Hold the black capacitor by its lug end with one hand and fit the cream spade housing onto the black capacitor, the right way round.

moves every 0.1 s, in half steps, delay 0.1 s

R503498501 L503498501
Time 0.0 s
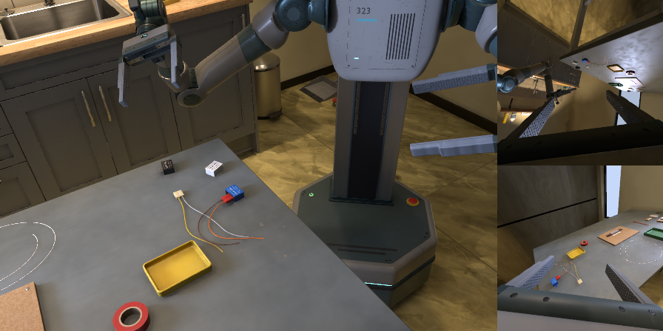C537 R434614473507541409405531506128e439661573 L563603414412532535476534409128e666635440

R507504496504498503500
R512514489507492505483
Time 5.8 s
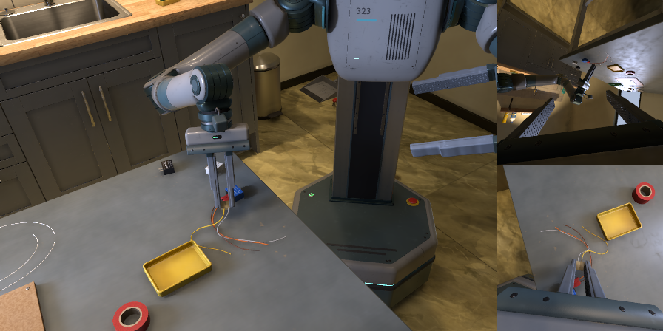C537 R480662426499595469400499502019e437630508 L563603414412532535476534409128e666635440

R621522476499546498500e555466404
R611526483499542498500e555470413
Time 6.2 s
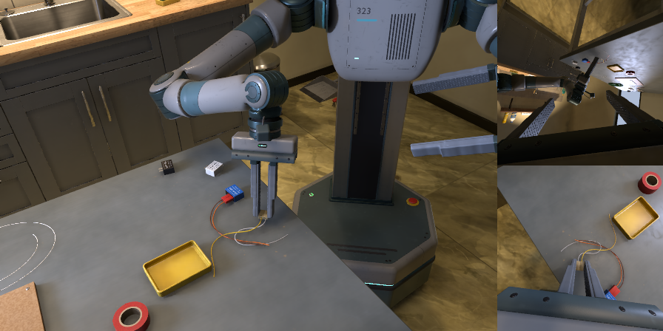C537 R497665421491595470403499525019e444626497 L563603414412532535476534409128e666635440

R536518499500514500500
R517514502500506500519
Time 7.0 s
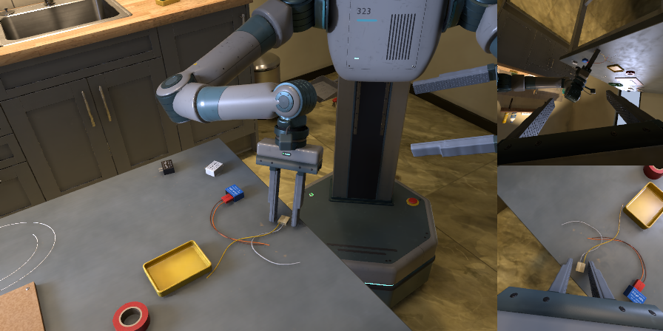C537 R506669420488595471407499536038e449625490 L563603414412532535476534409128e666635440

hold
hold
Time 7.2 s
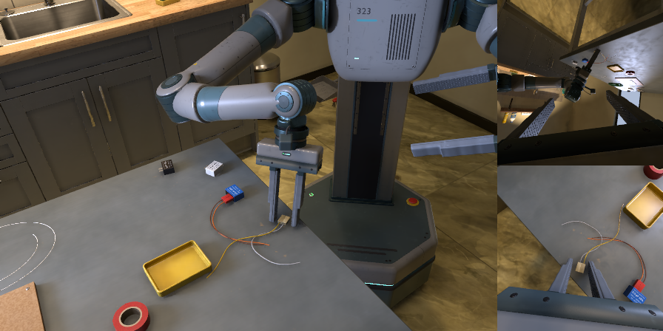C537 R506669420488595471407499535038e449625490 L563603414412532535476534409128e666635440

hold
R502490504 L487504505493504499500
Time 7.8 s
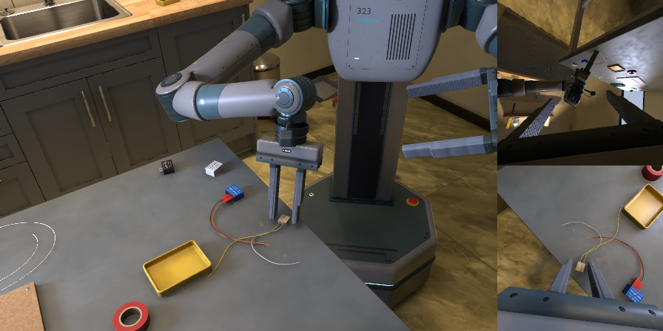C537 R506666422488595471406499535038e447622491 L558606414415536538470526408128e659634438

R447454558504484498500 L385562528440544494500
R423462576504478498500 L381568532434550492500
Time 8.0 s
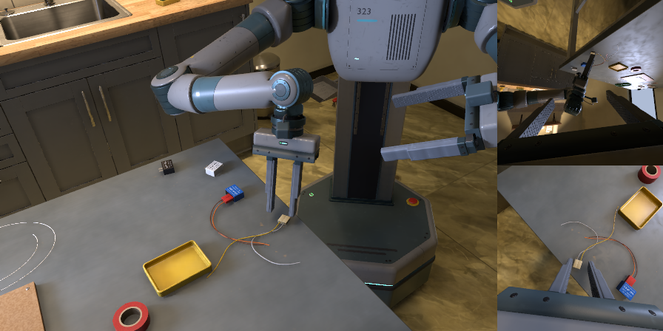C537 R504663424489595471406499533038e445619492 L552609416418540540463516409128e655633437

R403472589501472497503 L387572534433554491500
R390484598498468496500 L397572533435556490500
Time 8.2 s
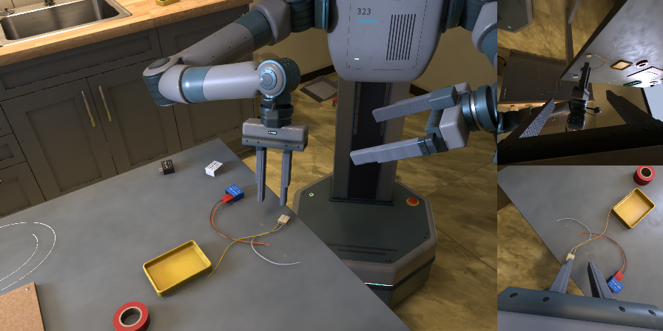C537 R496659431492595471403499526038e435615504 L539617419427552544447497415128e640628434

R384492601494466497500 L407572530435556490500
R385498599486466496503 L420570525437556489500
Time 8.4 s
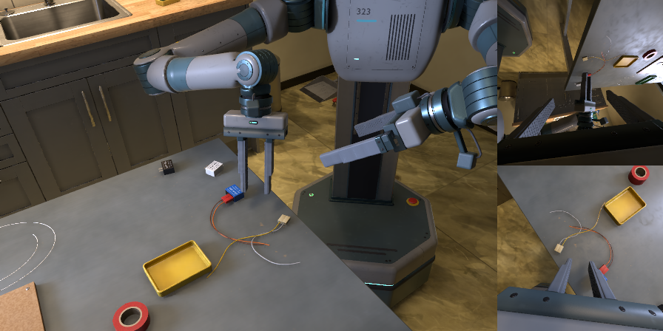C537 R487658439495595470401501517041e427613519 L530623421436562545434484427128e630624434

R388498595477466494505 L432568521440558489483
R394498589469468494500 L447560515443556488500
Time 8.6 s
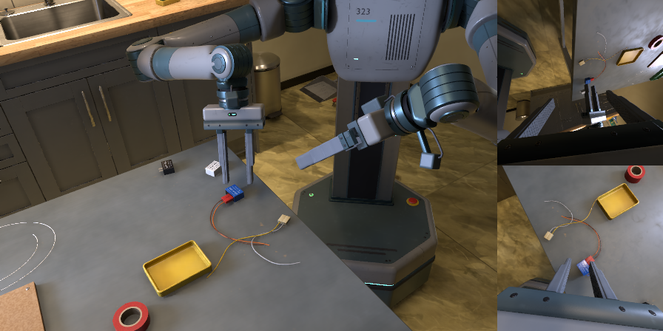C537 R479658445499594467400502509044e424612528 L525628423443570543425476438128e626622434

R397496583465470494500 L457554512448556487500
R401494578460470494503 L464548506451554485483
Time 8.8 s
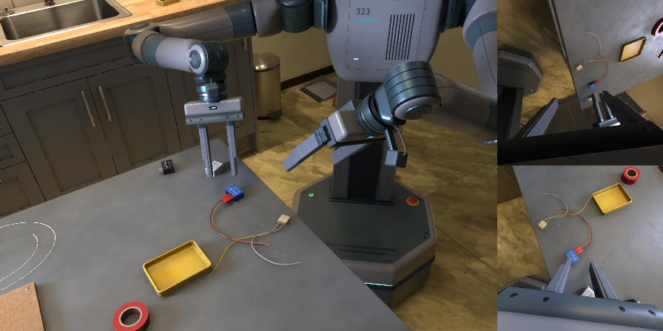C537 R468658454506590457400505497046e418605559 L518634424455580539413470461111e615616435

R405492576457470496500e523396719 L472546499455554484500
R408492575454472495503e540400692 L477540494456552483482
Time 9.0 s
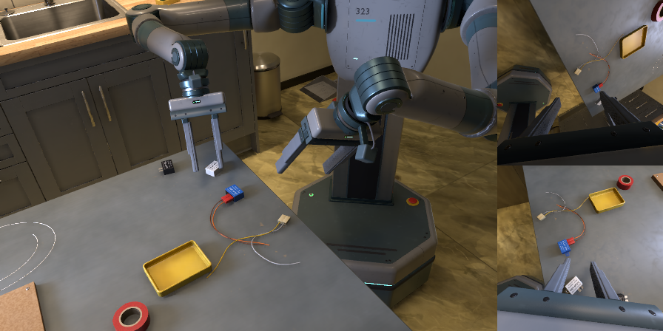C537 R461658459510587451401506490049e418601569 L516638425461585535408469475094e612614436

R415492566457478496500 L485532492459548483500e441448516
R422496558462484498500 L490524490464544483500e456442515
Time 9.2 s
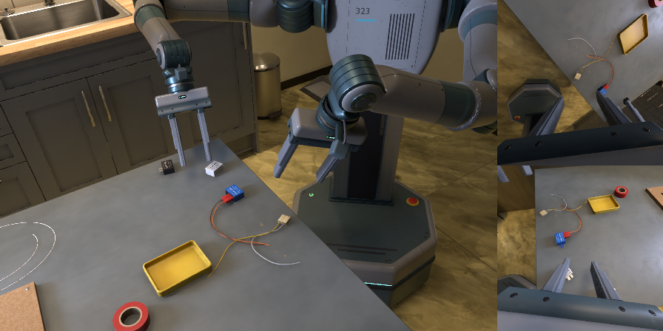C537 R452658467517578439402505479052e423588592 L513642424473592528404473498076e604608438

R430498551468486499500 L492520486466542484483e456442515
R434502550472488499500e529512575 L493524483467544481500
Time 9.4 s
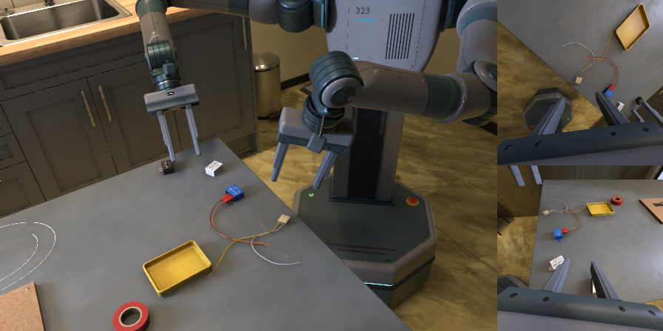C537 R447658471520572434403504475052e425586597 L512644424479595522403476509076e602605438

R434506550477490499500e525536564 L491528480466548480483
R444510544484494500500e519542549 L486540483469544480500
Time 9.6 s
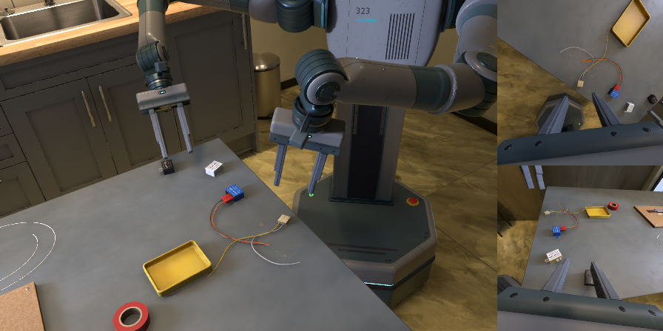C537 R441658475523567429404502471052e428585603 L511646422486598516404483523059e599601440

R462510534491496500500 L480550484473536483500
R479506520 L476558490482524487500
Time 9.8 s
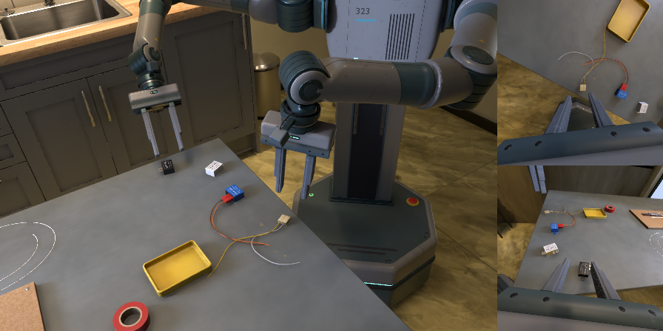C537 R436659479525562426405501469052e430589609 L510649421494599508408491538042e594599442

L475562495489514492500
L478556501
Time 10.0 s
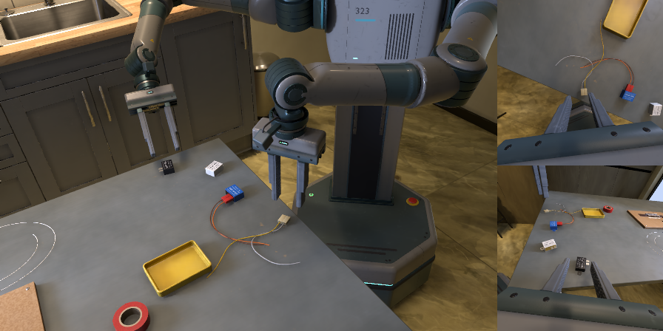C537 R433660481525561425405500468052e431591611 L508655419499600501412499547042e587600446

L483544502
L490526503498502501500
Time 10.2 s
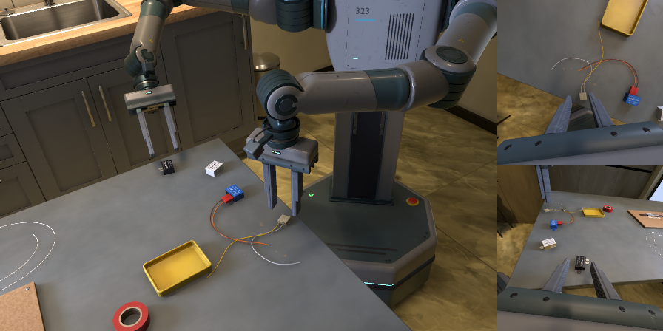C537 R433660481525561425405500468052e431591611 L506659419500600501412500548042e586601447

hold
L499502503
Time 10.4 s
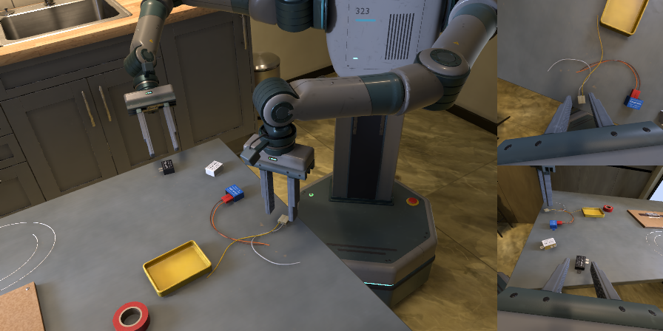C537 R433660481525561425405500468052e431591611 L505662419500600500412500548042e585603448

hold
hold
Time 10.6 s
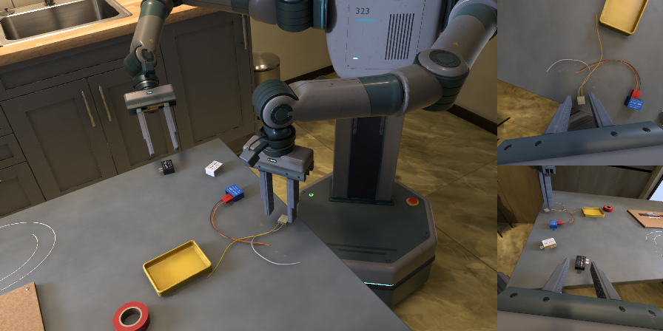C537 R433660481525561425405500468052e431591611 L504663419500600500413500549042e584603448

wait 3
L505496502
L506496503
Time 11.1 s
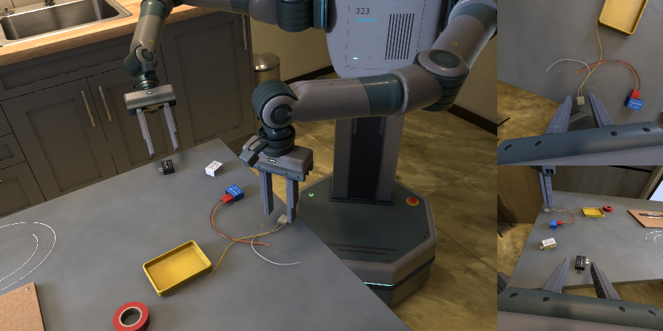C537 R433660481525561425405500468052e431591611 L504663419500600500413500549042e585603448

hold
hold
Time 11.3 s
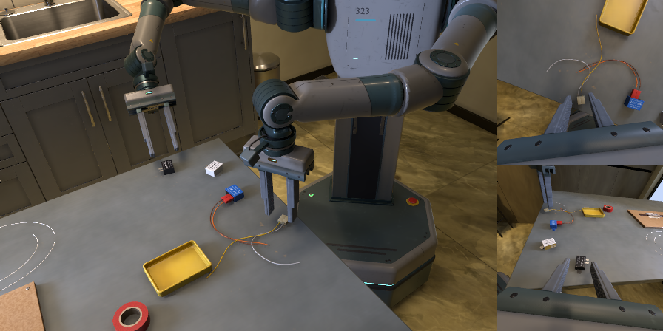C537 R433660481525561425405500468052e431591611 L504663419500600500413500549042e585603447

hold
R504504498 L501504502
R503512494500502500500 L502510504
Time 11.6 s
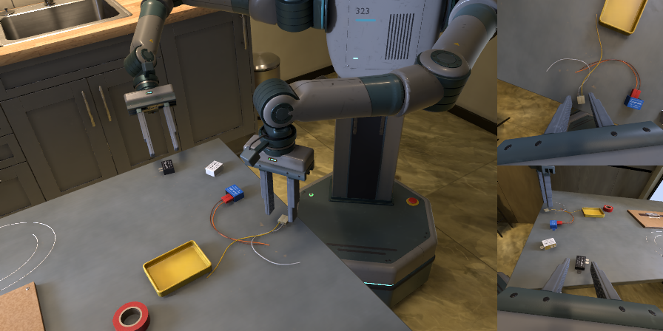C537 R433660481525561425405500468052e431591611 L505663419500600500413500549042e585603447

R503522489 L502520504500502500500
R504526486501504502500 L502528504
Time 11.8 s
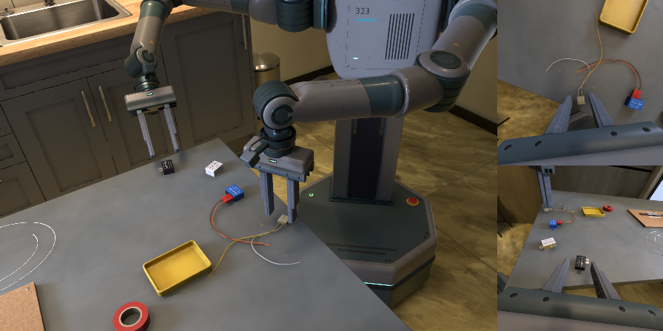C537 R433662480525561425405500469052e430591610 L504664420500600500413500549042e585603447

R506526485 L501528502500504500500
R507522487 L502526504
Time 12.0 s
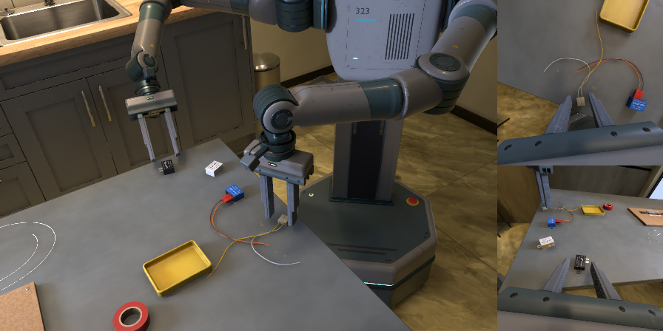C537 R433665479524562425405500470052e429591608 L504667420500600500413500550042e585605448

R505516493 L504518503
R504510495 L504512503
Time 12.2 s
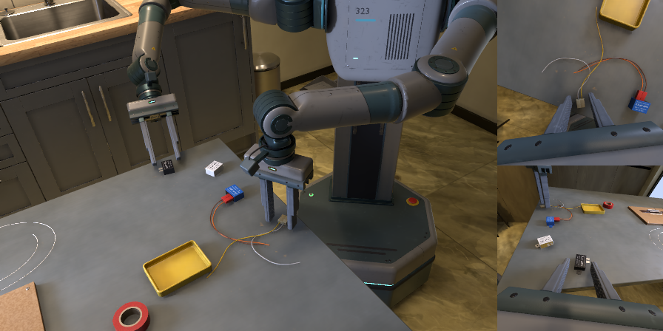C537 R433666478523562425405500470052e429591607 L504669420500600500414500550042e585606448

R504504498
hold
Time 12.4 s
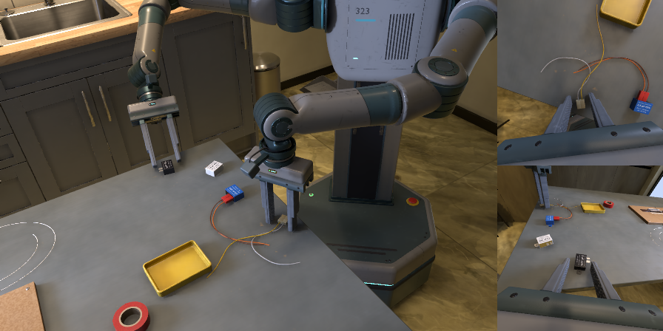C537 R433667478523562425405500470052e428591606 L504670420500600500414500550042e585607448

hold
R501498502500500500460 L503498501501500502460
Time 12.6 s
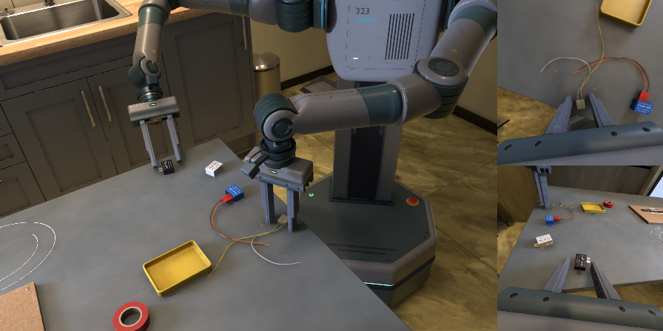C537 R434668477523562425405500470052e428591606 L504670420500600500414500550042e585607448

R501498502500500500460 L503498501501500502460
R501498502500500500463 L501498502500500500476
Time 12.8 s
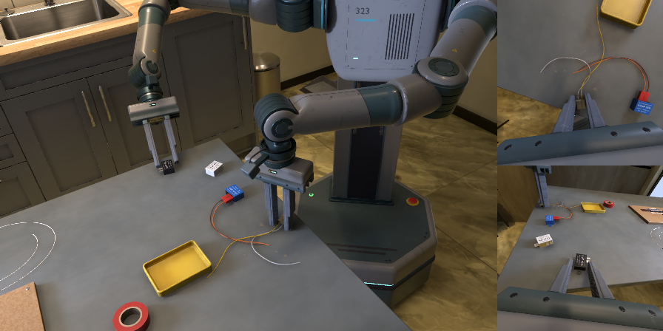C537 R433668477523562425405500470027e428591606 L504670420500600500414500550019e585607448

R503498501
hold
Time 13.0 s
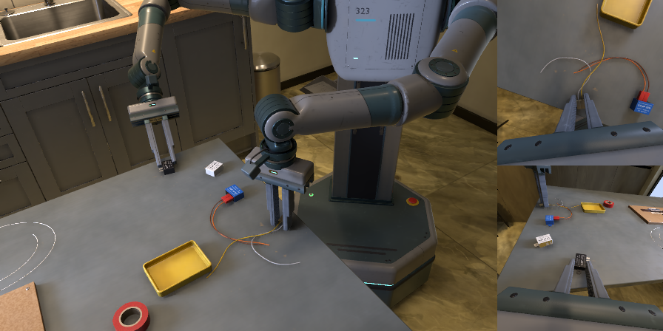C537 R433668477523562425405500470027e428591606 L504670420500600500414500550019e585607448

hold
hold
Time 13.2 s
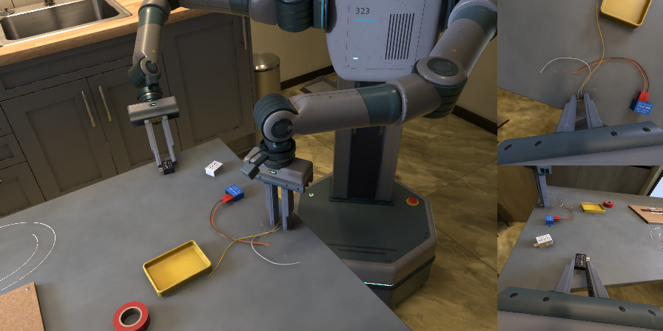C537 R433668477523562425405500470027e428591606 L504670420500600500414500550019e585607448

hold
hold
hold
R504498500
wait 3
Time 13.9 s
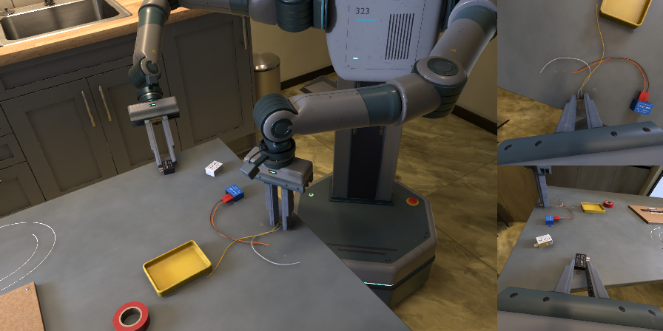C537 R434668477523562425405500470027e428591606 L504670420500600500414500550019e585607448

R504492500 L504492503
R509484495501498502500 L503484501499500503500
R524474480500492504500 L496476500498500505500
